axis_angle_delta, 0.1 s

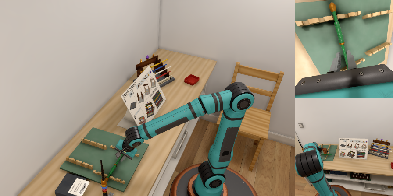R 539 283 830, 41 3 -91, 91 7 41, 19. Camera -17 1121 2004, 34 -72 -60, -90 -44 2

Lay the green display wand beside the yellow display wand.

position: 0.4 0.0 -1.1
